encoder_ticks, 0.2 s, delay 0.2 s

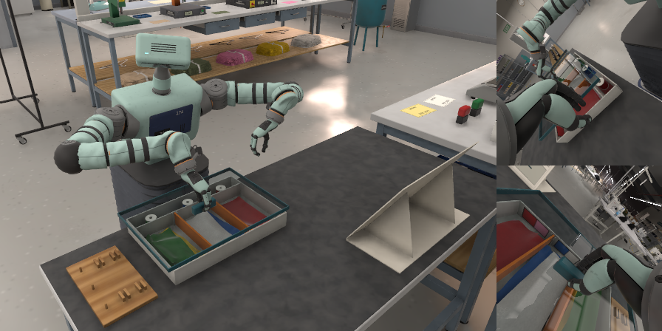R joints 95 69 -69 118 88 -91 105, 560 -156 122, 2 5 -100, 100 -3 2, 12, tips 12 27 104, 16 51 106, 4 52 105. L joints 83 71 -45 108 143 -89 -9, 477 148 169, 0 0 -100, 3 100 0, 17, tips 12 -24 104, 18 -54 105, 3 -55 105. Torso joints 146. Base. Camera 1434 -731 856, -66 57 -50, 65 76 0
3128,2834,1267,3389,3048,1016,3238,12,12,27,104,16,51,106,4,52,105,2988,2853,1533,3278,3675,1033,1946,17,12,-24,104,18,-54,105,3,-55,105,146,0,0,2048

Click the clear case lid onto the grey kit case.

3123,2835,1269,3380,3047,1025,3225,0,16,55,91,17,29,96,4,43,101,2994,2842,1527,3267,3672,1028,1948,17,12,-25,104,18,-54,105,3,-55,105,146,-28,26,2048
